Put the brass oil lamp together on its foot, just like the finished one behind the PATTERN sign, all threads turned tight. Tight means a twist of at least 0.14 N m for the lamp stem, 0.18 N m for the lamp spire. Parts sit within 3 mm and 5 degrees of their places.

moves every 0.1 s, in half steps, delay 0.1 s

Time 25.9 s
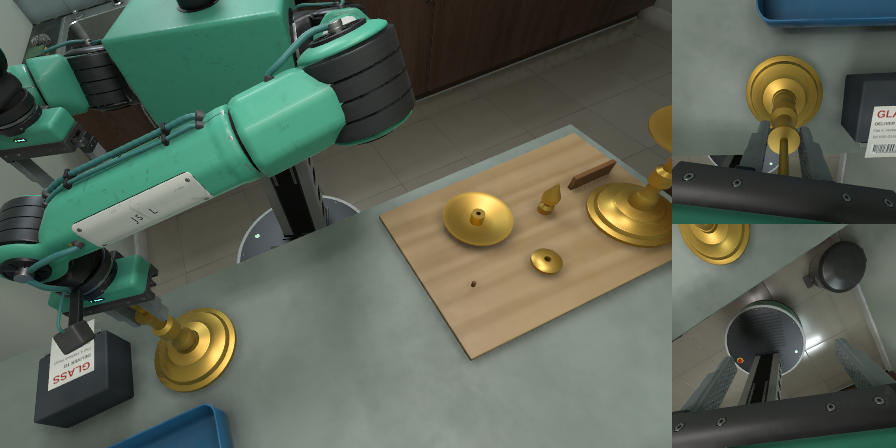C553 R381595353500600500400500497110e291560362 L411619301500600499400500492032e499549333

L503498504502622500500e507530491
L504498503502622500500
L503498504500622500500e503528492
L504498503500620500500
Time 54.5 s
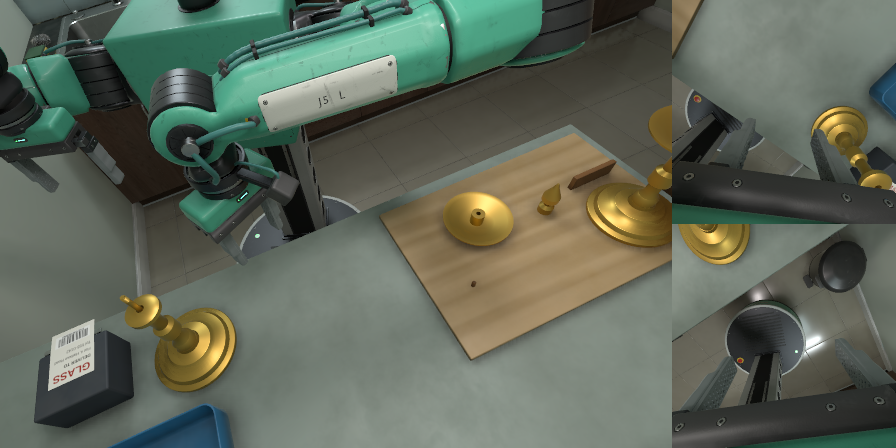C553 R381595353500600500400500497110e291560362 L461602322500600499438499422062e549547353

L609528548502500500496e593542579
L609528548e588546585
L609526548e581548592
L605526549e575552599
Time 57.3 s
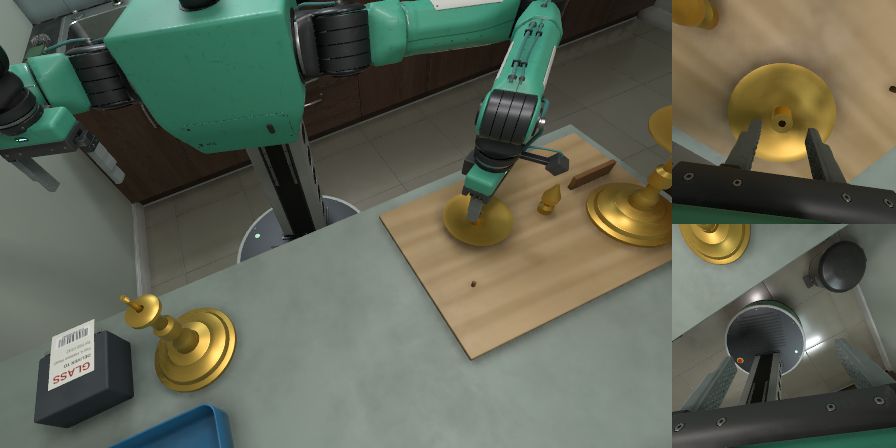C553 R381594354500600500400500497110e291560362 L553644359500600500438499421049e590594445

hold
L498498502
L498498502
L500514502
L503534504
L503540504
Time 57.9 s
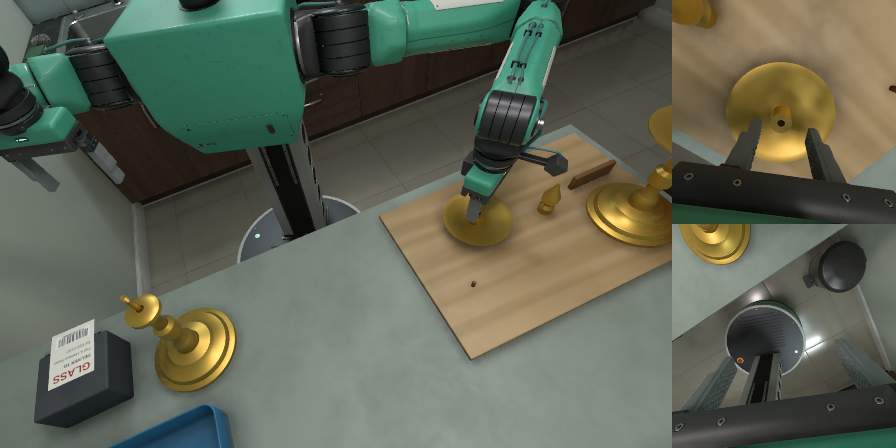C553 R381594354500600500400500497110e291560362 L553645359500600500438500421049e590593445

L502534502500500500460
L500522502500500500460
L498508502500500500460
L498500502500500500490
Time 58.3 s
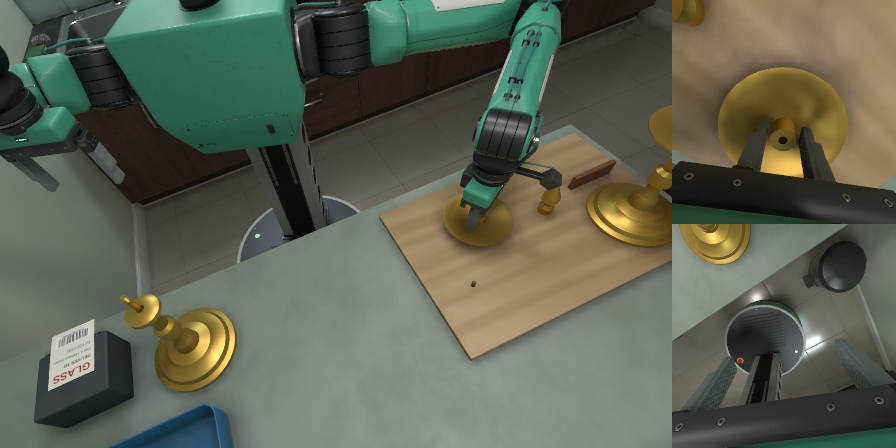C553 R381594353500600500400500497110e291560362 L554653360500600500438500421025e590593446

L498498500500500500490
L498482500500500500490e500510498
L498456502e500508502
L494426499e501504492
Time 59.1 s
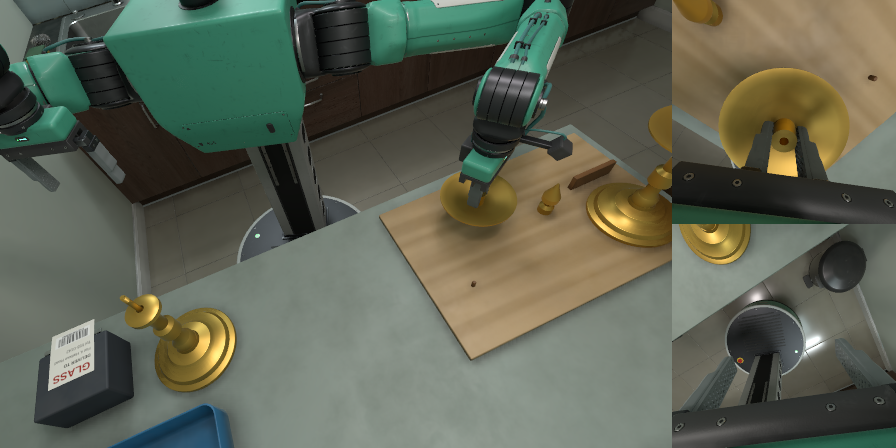C553 R382594354500600500400500497110e291560362 L550634358499600500438500421025e590593441

L400438459
L391454456
L387460456
L387462456500500500500
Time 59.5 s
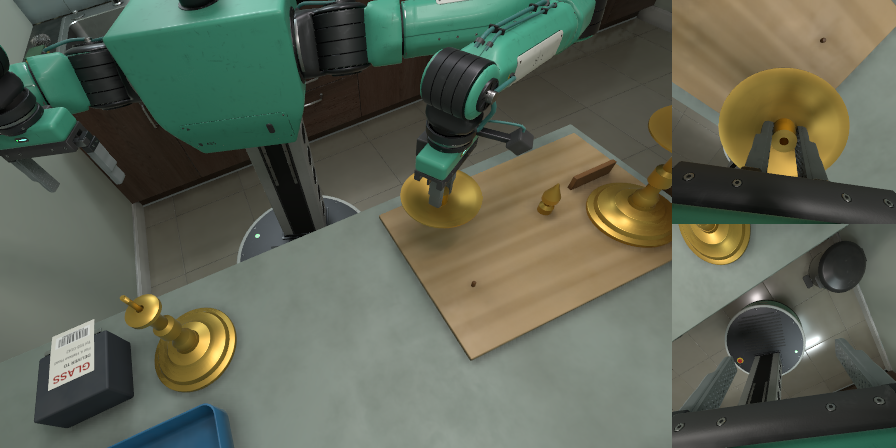C553 R381595353500600500400500497110e291560362 L527620348500600500438500422025e592580418

L387460456e463430370
L387460454e449428374
L387462454e438430379
L387462454e428434384
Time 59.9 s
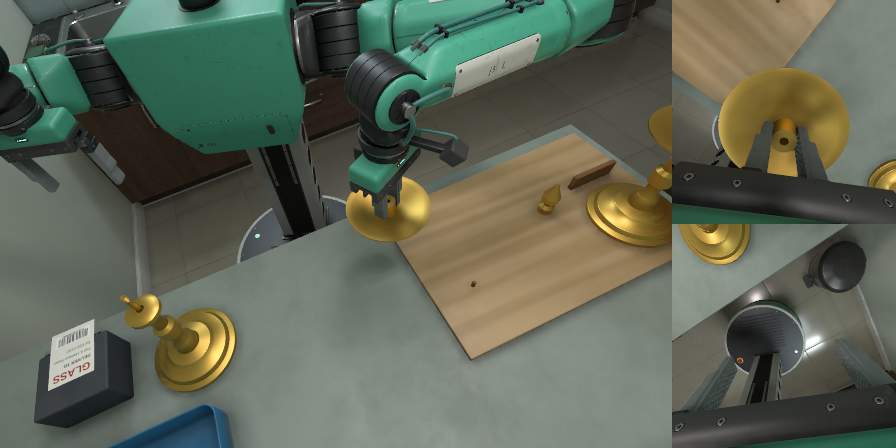C553 R381595353500600501400500497110e291560362 L503612339500600501438500422025e584566391

L387462456498500500500e421444391
L387460454e412446399
L389462454e407452407
L387460454e402454416
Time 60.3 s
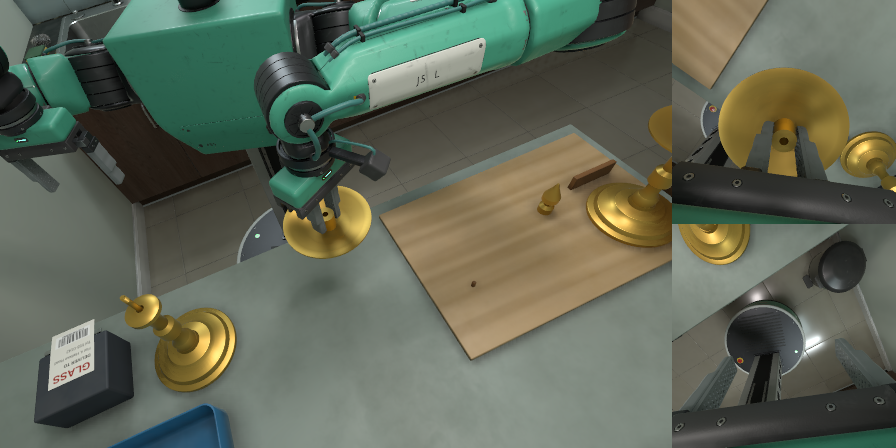C553 R381595353500600500400500497110e291560362 L482606330500600500438500422024e567553368

L387462454e397460423
L387462454e396466431
L387462452498500500500e391470436
L389462452e388474444
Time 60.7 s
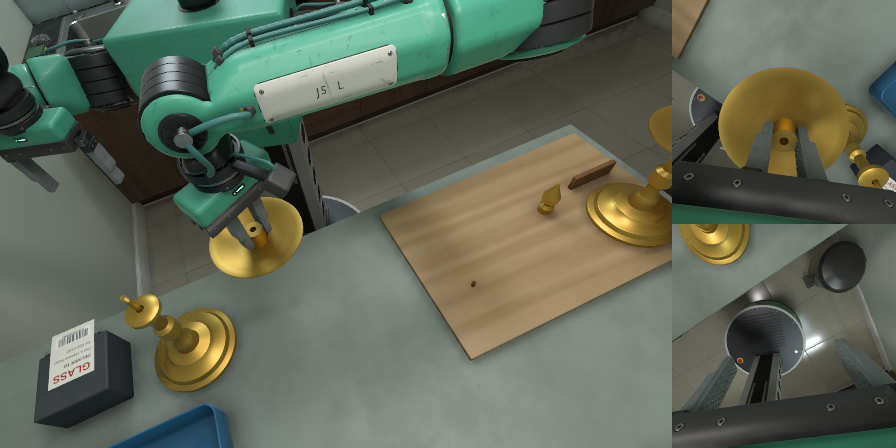C553 R381595353500600500400500497110e291560362 L455597319500600500438500422024e546544352

L389462454e387478452
L387462454e384482459
L389462454e383486467
L391474454e381494471
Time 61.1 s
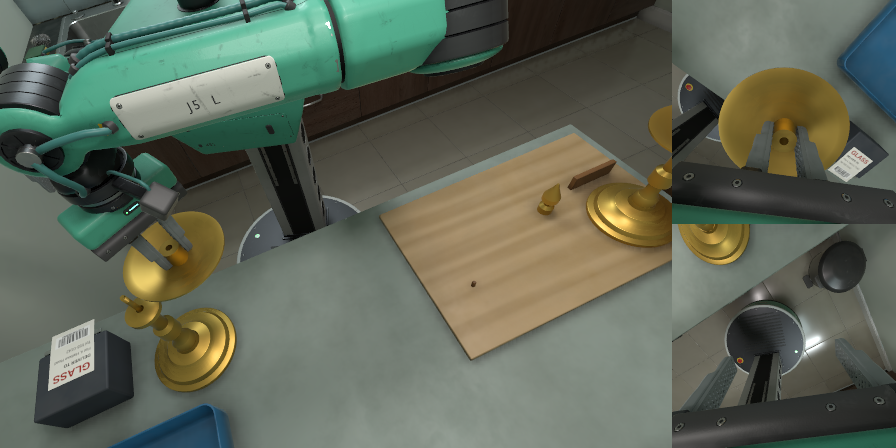C553 R381595353500600500400500497110e291560362 L434591311500600501438501422024e522539342

L395490455e386504475
L425516467
L464538485
L494536497
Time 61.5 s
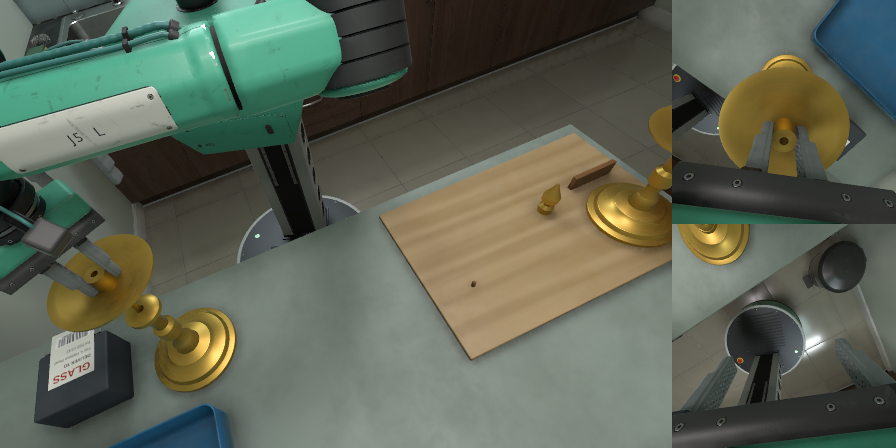C553 R380595353500600500400500497110e291560362 L411591302500600501438501422024e499539337

hold
L502498502
hold
hold
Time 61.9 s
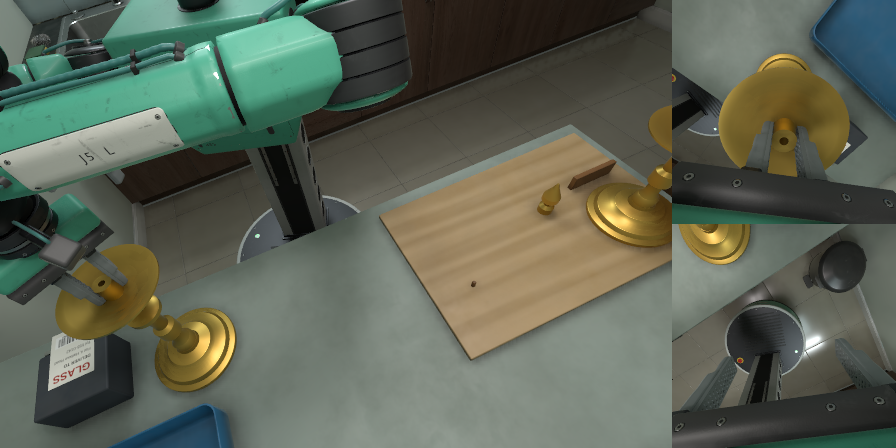C553 R381595353500600500400500497110e291560362 L411595302500600500438500422024e499542336

hold
L504496501
L508496503
hold
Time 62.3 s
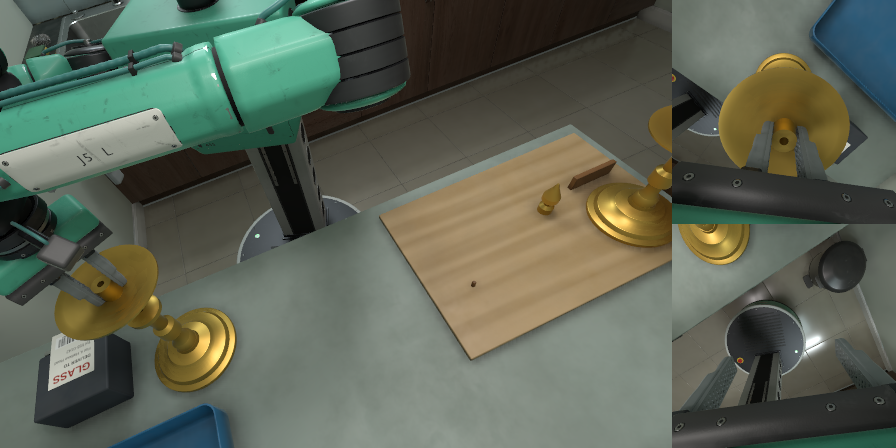C553 R381595353500600501400500497110e291560362 L411595302500600500438500422024e498542336

hold
hold
L501500504
L501506504
L503510504
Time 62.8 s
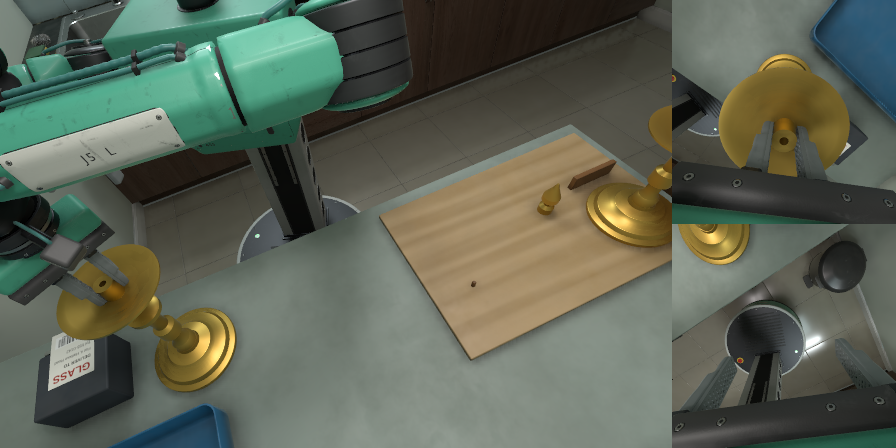C553 R381595353500600500400500497110e291560362 L412595302500600500438500422024e499542336

L502510502
L502510502
L503514504
L503520504
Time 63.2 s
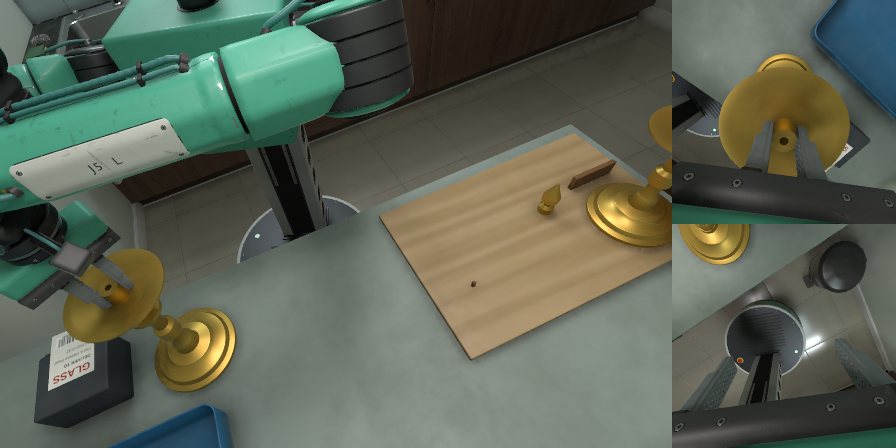C553 R381595353500600501400500497110e291560362 L411598302500600500438500422024e499543335

L502524502
L503528504e497512494
L503528504e497512494
L503522504e497512494
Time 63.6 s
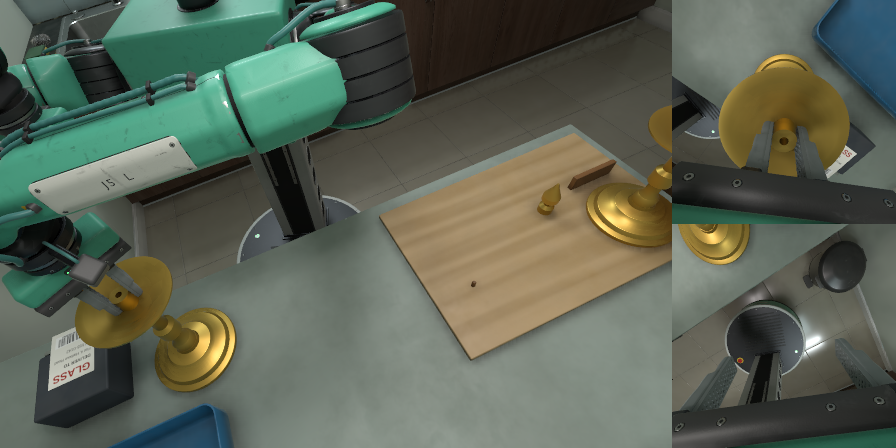C553 R381595353500600500400500497110e291560362 L411604302500600500438500422024e500546334

L503514504e497510496
L503504504
hold
hold
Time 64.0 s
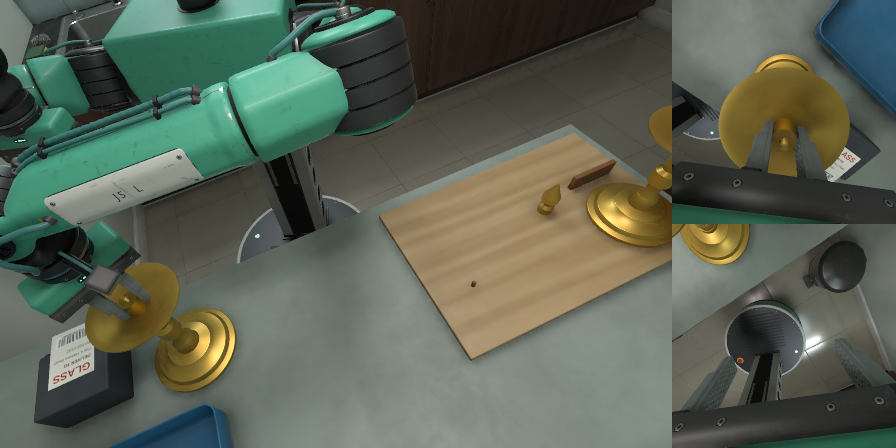C553 R381595353500600501400500497110e291560362 L412608302500600500438500422024e500547334

L501502504500500500518
hold
hold
hold
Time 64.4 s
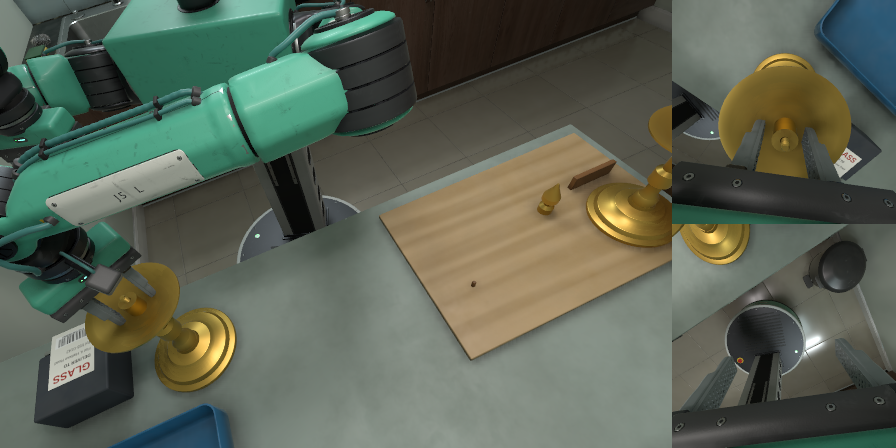C553 R381595354500600500400500497110e291560362 L411609302500600500438500422042e500547334

L502484502
L502460502
L506438503
L515424506
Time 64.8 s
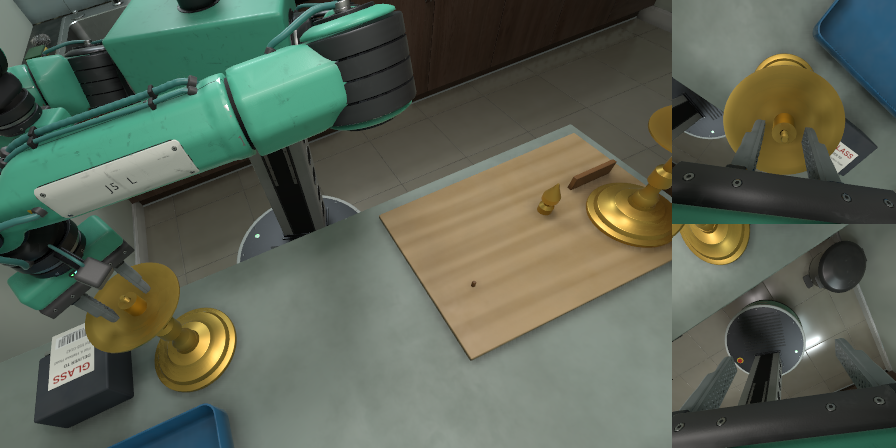C553 R381595353500600501400500497110e291560362 L411605302500600500438500422042e500546334

L541434517e531468518
L577460530e570474523
L604486539500500500503
L612506542
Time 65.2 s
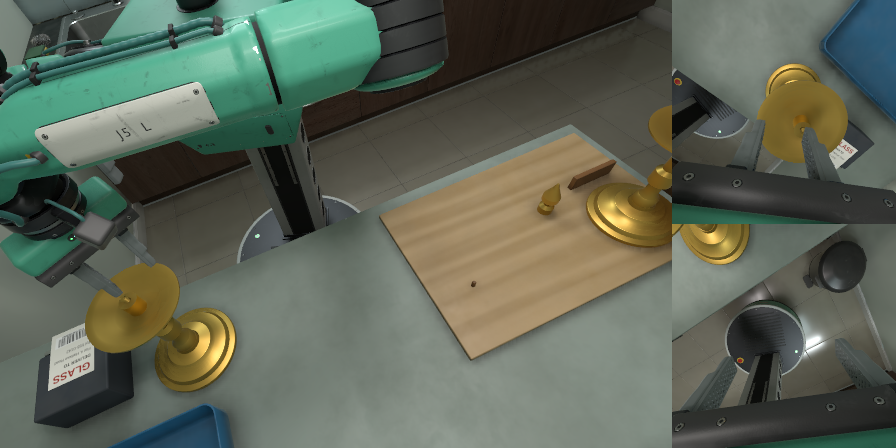C553 R381595354500600500400500497110e291560362 L422592306500600500438500422042e508539338

L615516544
L613518544e606514539
L611516544e603514545
L613516544e601520551
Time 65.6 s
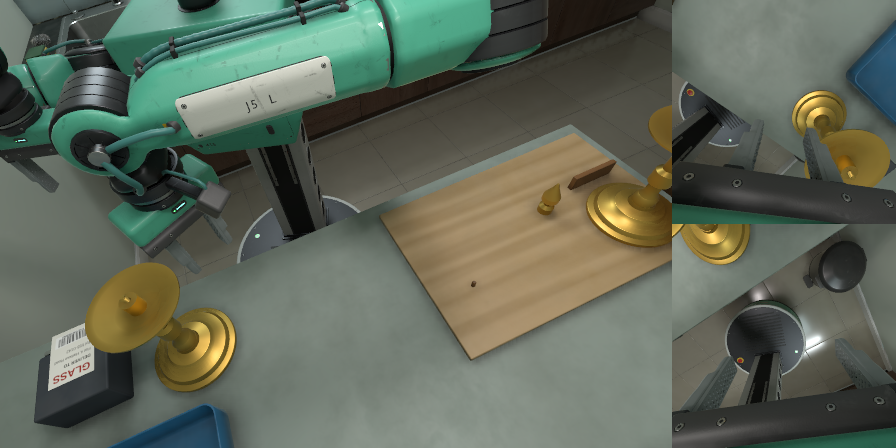C553 R381595353500600501400500497110e291560362 L447595314499600499438499422045e532541345

L613518544502500500503e598528556
L613518544e595532562
L613518544e594536570
L613518544e591538577
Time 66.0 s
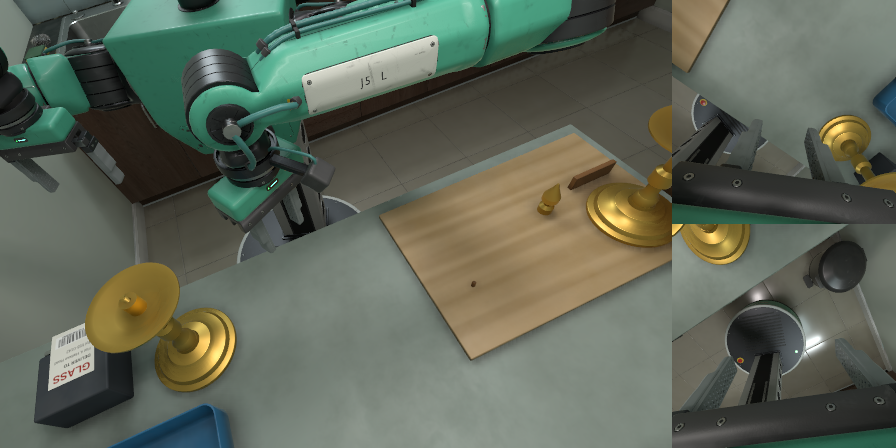C553 R381595353500600501400500497110e291560362 L471599322499600500438499422048e554546358

L611518544
L610516542
L610516542500500498503
L610516542
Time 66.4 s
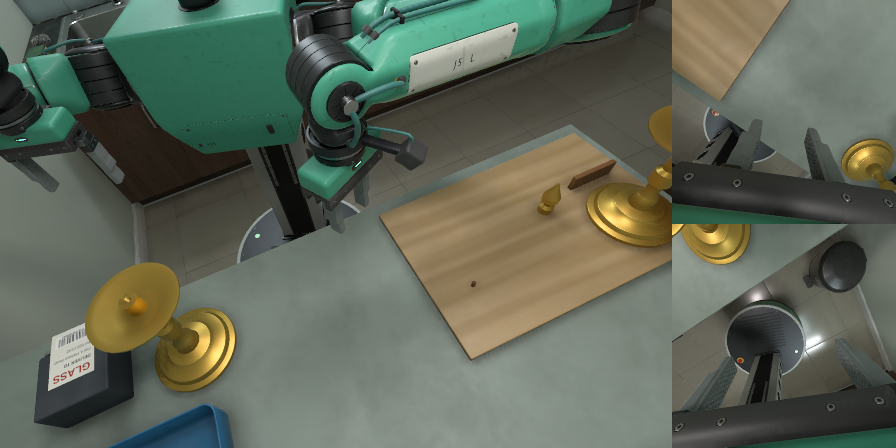C553 R381595354500600500400500497110e291560362 L492602330499600500438499422048e573555376

L610518542
L608518542502500500500
L608516542
L610516540
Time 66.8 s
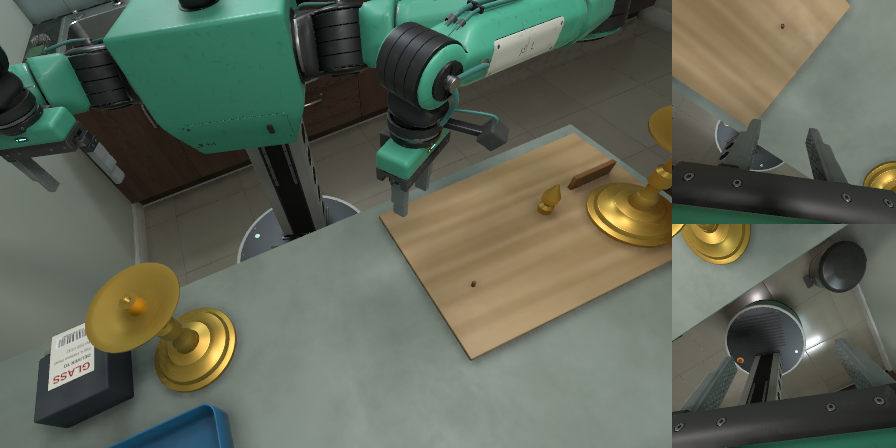C553 R381594354500600500400500497110e291560362 L518607339499600500438499422051e586568397

L610516540
L610516540
L610516540500500498503
L610516540
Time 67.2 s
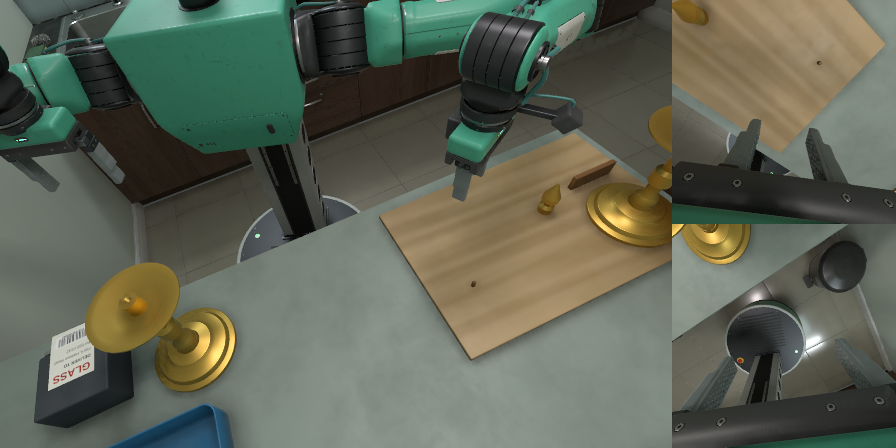C553 R381594354500600500400500497110e291560362 L543611348499600500438499422051e592581420

L610516540e494552579
L610516540e491552572
L610516538
L610518538e488516562
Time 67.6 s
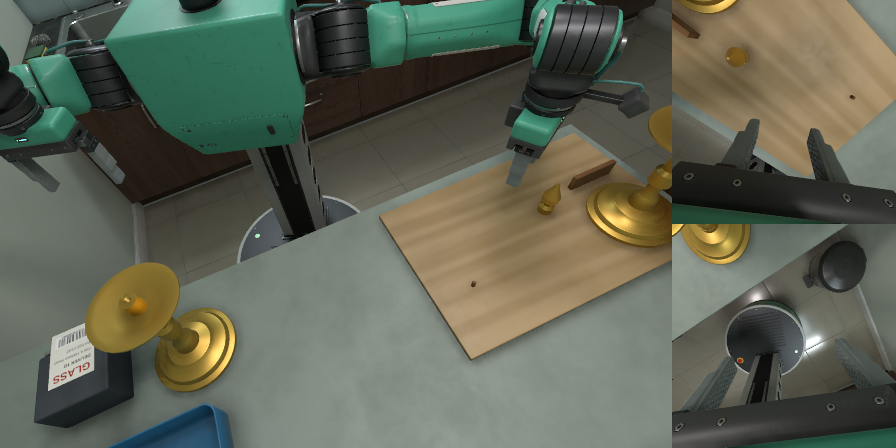C553 R381594353500600500400500497110e291561362 L566614356499600500438499422054e591592438

L602534537e486496566
L585556533500500498503e485490558
L559566522e488492546
L528562511e493500523
